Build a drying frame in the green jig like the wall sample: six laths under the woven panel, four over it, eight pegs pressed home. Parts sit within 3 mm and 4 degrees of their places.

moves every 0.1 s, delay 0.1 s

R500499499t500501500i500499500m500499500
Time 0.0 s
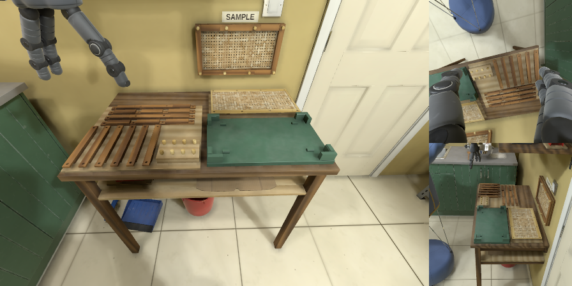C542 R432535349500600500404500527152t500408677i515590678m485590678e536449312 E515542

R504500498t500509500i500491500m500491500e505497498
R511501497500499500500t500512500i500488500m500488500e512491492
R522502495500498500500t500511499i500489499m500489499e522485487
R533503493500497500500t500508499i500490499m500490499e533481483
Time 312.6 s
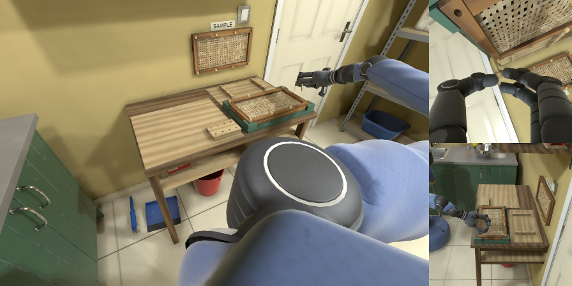C542 R619610493462547579411458482003t500485659i515512661m485509659e656562316 E437542

R503500492506500503500
R503499495505500503500e500510491
R503499497506500503500e503481496
R502500495506500502500e505454501
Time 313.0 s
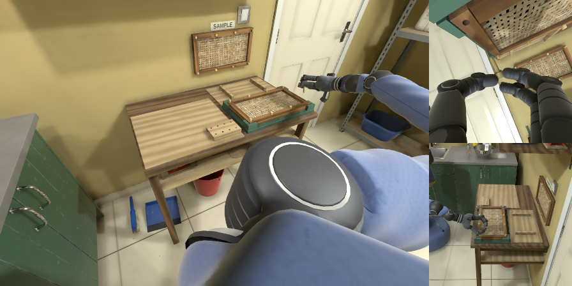C542 R621610490459536584413456477003t500485659i515512661m485509659e657567307 E437542

R503501489505500502500
R508505482507500504500e502467496
R513509479510500506500e501462500
R511513480509499504500e500483502
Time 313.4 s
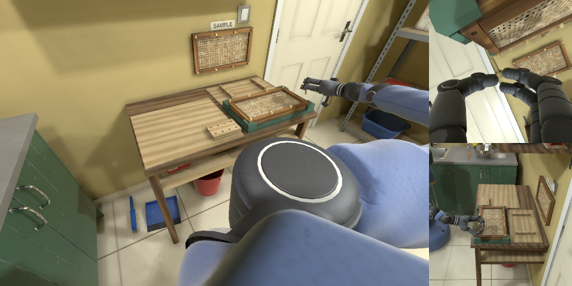C542 R624611485458528586415454474003t500485659i515512661m485509659e659554304 E437542

R507516486506500502500e500506501
R504512493503500501500e500508505
R501506497e499501509
R499503498e499501508
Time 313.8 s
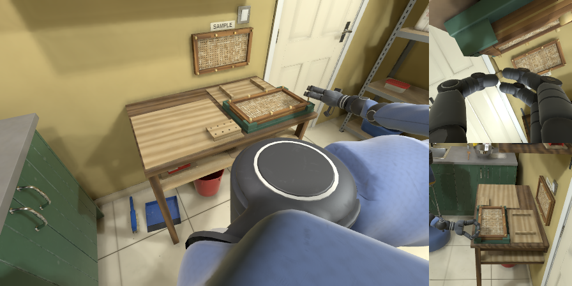C542 R627617480457520588417454470003t500485659i515512661m485509659e659548304 E437542

Re500502507
hold
hold
hold
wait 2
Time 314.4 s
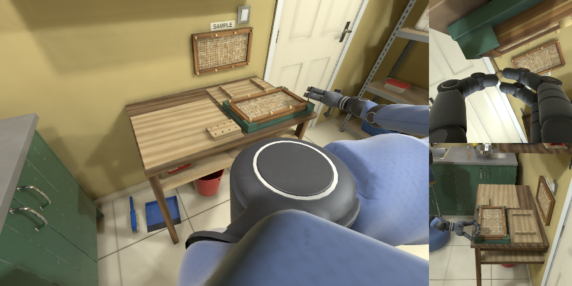C542 R627618480457520588417454470003t500485659i515512661m485509659e659548305 E437542

hold
R498498500
R498499501
R497499502
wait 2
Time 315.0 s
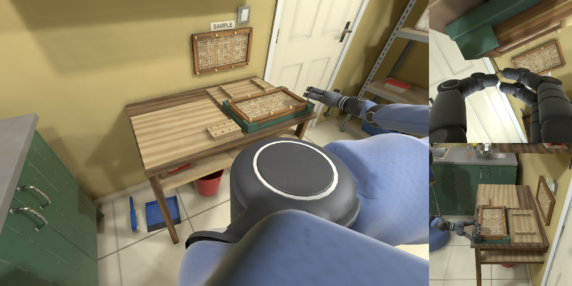C542 R627618481457520588417454470003t500485659i515512661m485509659e659548305 E437542

R499498499
hold
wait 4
R500499498502500502500e499509503
R500499497504500504500e501513504
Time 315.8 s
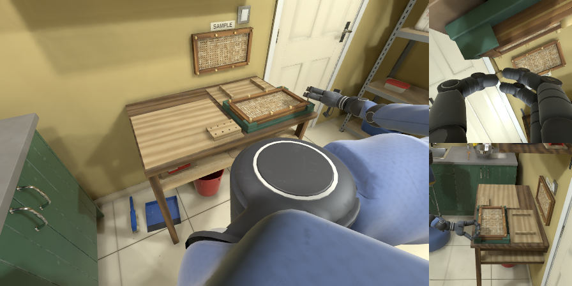C542 R627618480457519588417454470003t500485659i515512661m485509659e659548305 E437542

R501500496505500504500
R501500497504500503500e500515503
R500499498502500502500
R499499499501500501500
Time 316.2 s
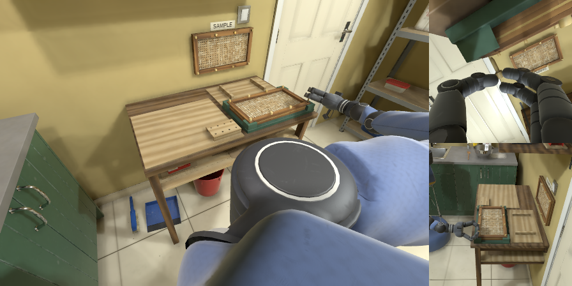C542 R628617479456512589420451467003t500485659i515512661m485509659e659551305 E437542

R499498499
hold
hold
Re499500507
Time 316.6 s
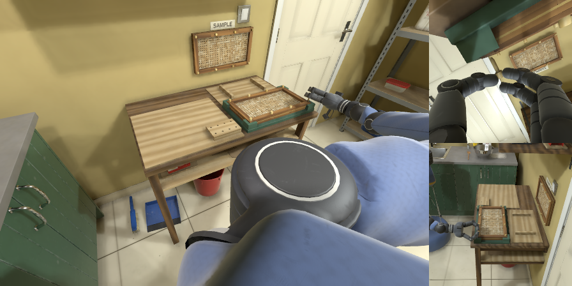C542 R628617479456511589420451467003t500485659i515512661m485509659e659552304 E437542

R499500499e499495511
R499501499e499494513
R499501500e498497512
R499501500
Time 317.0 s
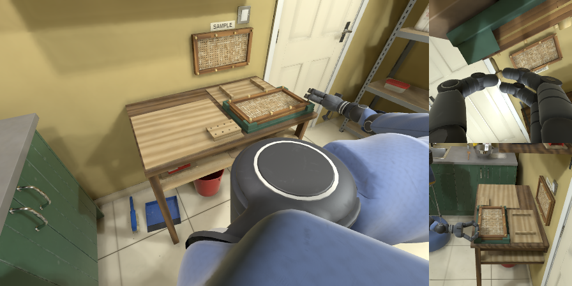C542 R628619479456511589420451466003t500485659i515512661m485509659e658550307 E437542

R499502499
R499501499
R498502499
R498502500
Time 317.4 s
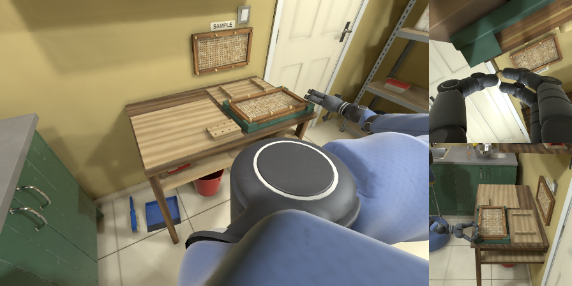C542 R628620479456511589420451467003t500485659i515512661m485509659e658549308 E437542

R499502500
hold
hold
hold
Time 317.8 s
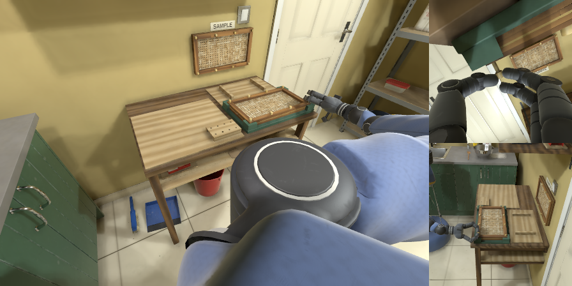C542 R628621479456511589420451467003t500485659i515512661m485509659e658550308 E437542

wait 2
Rt500501499i500498499
Rt500499500i500499500
Rt500498500i500501500m500502500
Rt500497500i500503500m500503500
Rt500496500i500504500m500505500
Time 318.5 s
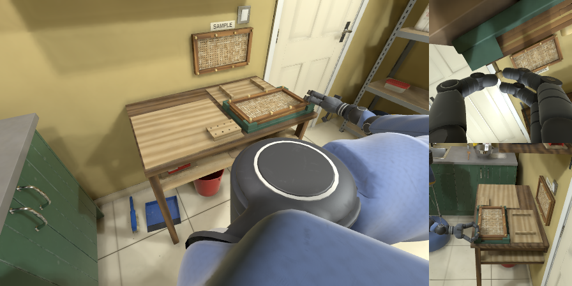C542 R628621479456511589420451467006t500483659i515513661m485510659e658550308 E437542

Rt500493500i500508500m500510501
Ri500508499m500511500
Rm500508500
Rm500504500
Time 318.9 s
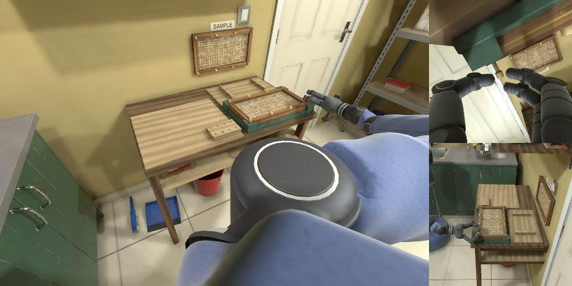C542 R628621479456511589420451467022t500476659i515521660m485520660e658550308 E437542

Ri500501500
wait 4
R498497499
hold
hold
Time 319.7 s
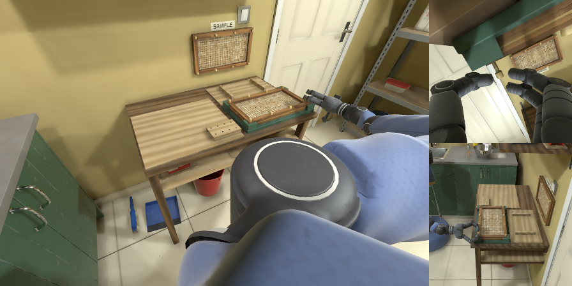C542 R628621479456511589420451467024t500476659i515523660m485522660e658550308 E437542

R499498500
hold
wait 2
R501497495e500499504
R503495490e500492503
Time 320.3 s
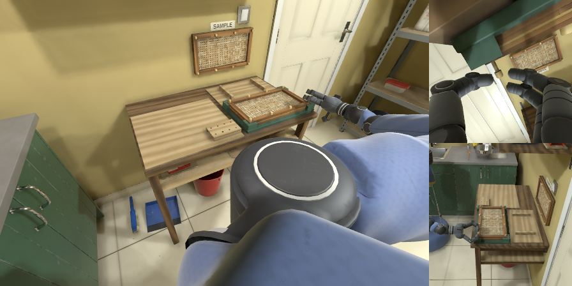C542 R628620478456511589420451467024t500476659i515523660m485522660e658548308 E437542

R504491488e499485503
R504487488e498479507
R503484491500499500500e496476509
R501482494499498499500e496478508
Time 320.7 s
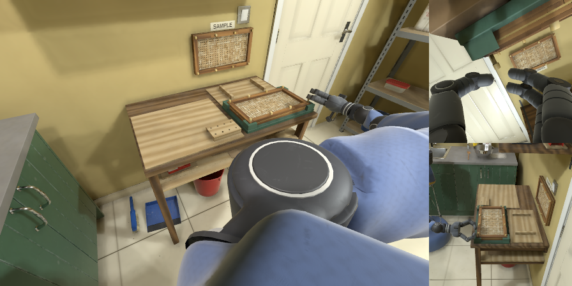C542 R630616474456511589420451467024t500476659i515523660m485522660e657537309 E437542

R500483497497496495500
R499485499495494492500
R499488500494493489500
R499491500492492488500
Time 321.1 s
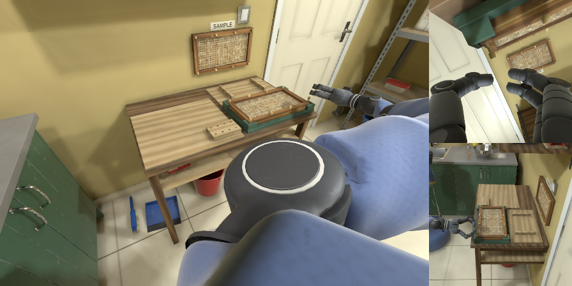C542 R630610473451523584417457463024t500476659i515523660m485522660e654522313 E437542

R499491501492492487500
R500492501491492487500
R499492501491491487500
R498493501491491487500
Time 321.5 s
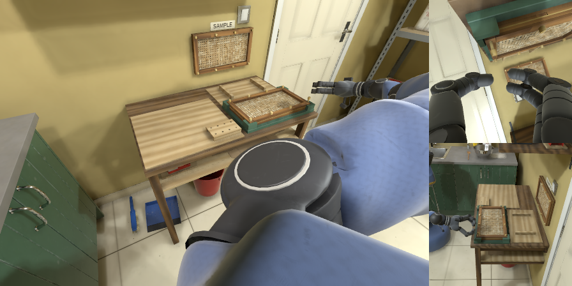C542 R630608473447543573415468458024t500476659i515523660m485522660e646504322 E437542

R499493501492492487500
R499493501492492487500
R498493502492491487500
R498493502491491487500
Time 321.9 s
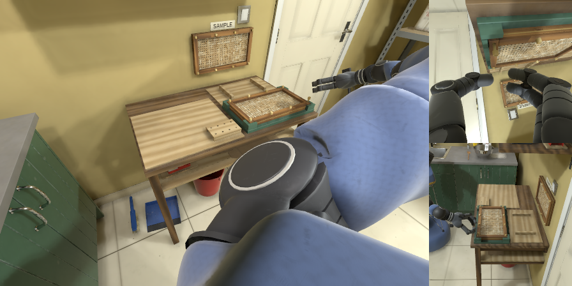C542 R630606473449561561416479450024t500476659i515523660m485522660e635489333 E437542

R497493502491492487500
R497494501491492487500
R498494501492492487500
R497494502492492487500e464484537
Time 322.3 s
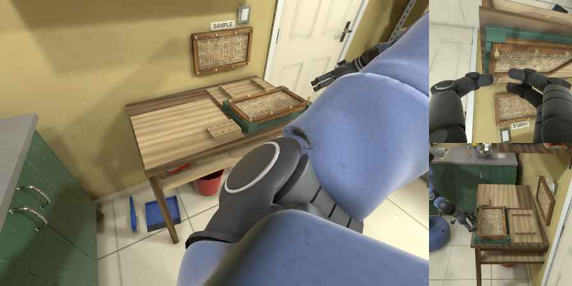C542 R630604474454575547419486443024t500476659i515523660m485522660e625480342 E437542

R497494503491491487500
R497494503491491487500
R497495502491492487500
R496494502492492487500
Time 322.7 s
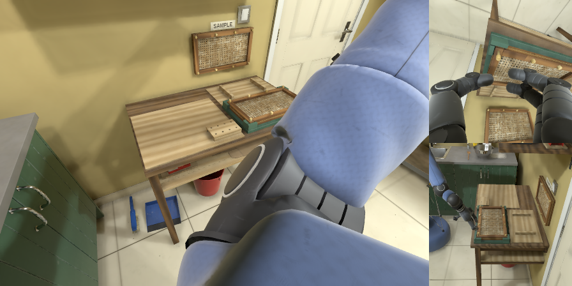C542 R630603475465588531425494434024t500476659i515523660m485522660e609471355 E437542

R496494502492492487500
R496494502491491487500
R496494503491491487500
R497494504492492487500e464503529
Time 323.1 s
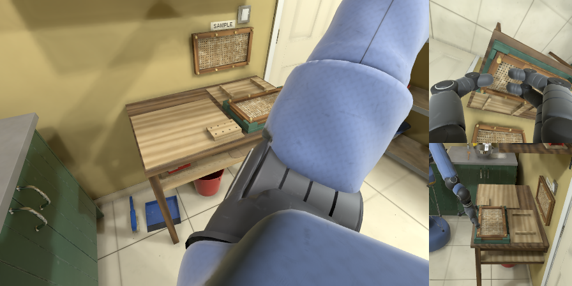C542 R629601476482597514435499424024t500476659i515523660m485522660e586465371 E437542

R496494503492492487500e466504527
R496493503493492488500e466506526
R497494502494495491500e474508521
R499496501496497494500e484510516
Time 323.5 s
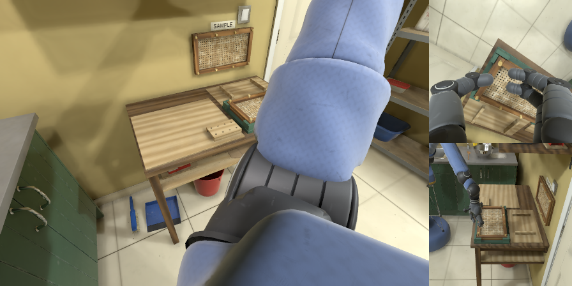C542 R628600477496600503442500418024t500476659i515523660m485522660e574464378 E437542

Re494509510
R500498498
hold
hold
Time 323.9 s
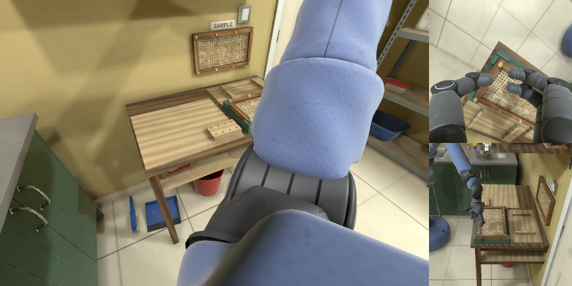C542 R628599477500600501444500417024t500476659i515523660m485522660e569465380 E437542

hold
hold
hold
R502498498
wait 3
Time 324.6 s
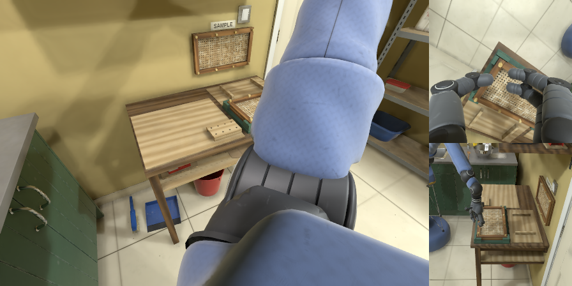C542 R628599477499600501444500417024t500476659i515523660m485522660e569465380 E437542

Rt500498502i500502503m500503503
Rt500488511i500517513m500517513
Rt500460520i500541520m500542520
Rt500446516i500554515m500554515
Rt500453505i500547504m500547504
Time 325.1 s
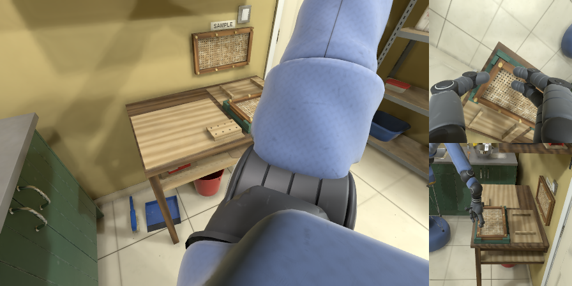C542 R628599477500600501444500417081t500449677i515552679m485552678e569465380 E437542

hold
Rt500486497i500512497m500512497
Rm500505499
hold
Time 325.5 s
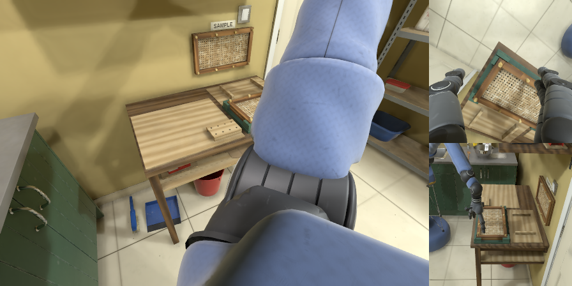C542 R628599477499600501444500417152t500412678i515588679m485588679e569465380 E437542

Rt500502500i500498500m500497500
R500501499500497500500t500511500i500489500m500488500
R499503499500493500500t500511500i500488500m500489500
R499505499501489500500t500510499i500490499m500490499
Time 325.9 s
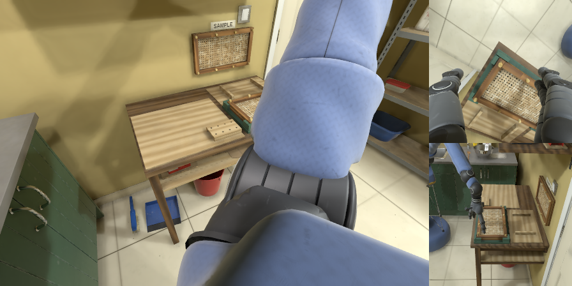C542 R628600477499600501447500415143t500416677i515582679m485582679e569465381 E437542

R499505499501486500500t500508499i500490499m500489499
R499505499500484500500t500507500i500489500m500489500
R498505499500484500500t500506500i500488500m500488500
R499504499500484500500t500507500i500488500m500487500
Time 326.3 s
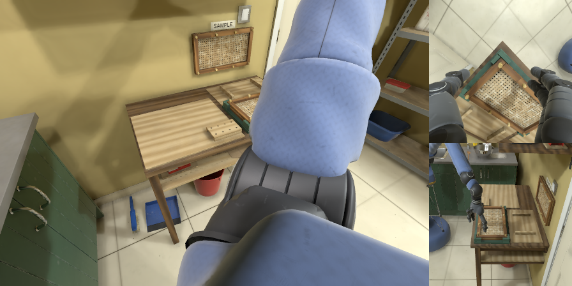C542 R627603477500600501466501406120t500426677i515568678m485568678e567467383 E437542

R499503498500483500500t500507500i500488500m500488500
R499503499501483500500t500508500i500488500m500488500
R499503499501483500500t500508500i500488500m500488500
R500503499500483500500t500509500i500488500m500488500
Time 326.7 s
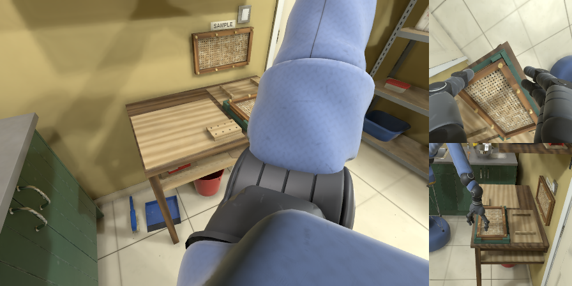C542 R627605477500600501488501401099t500434677i515555678m485555678e564468385 E437542

R500503499500484500500t500509500i500488500m500488500
R499504499500484500500t500510500i500488500m500488500
R499504498500483500500t500509500i500488500m500488500e497515512
R499504498500483500500t500511500i500488500m500488500e497515512
